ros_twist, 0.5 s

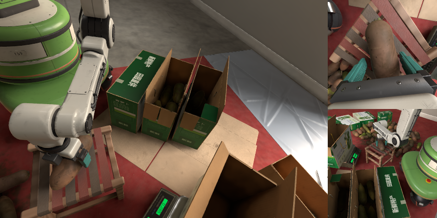R 412 -355 286, -1 5 -100, 99 15 0, 94. Camera 677 -476 823, -9 64 -76, 93 32 17

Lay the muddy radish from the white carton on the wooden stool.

twist: {linear: {x: 0.001, y: -0.003, z: 0.061}, angular: {x: 0.00, y: 0.00, z: 0.00}}
gripper: {position: 0.094}
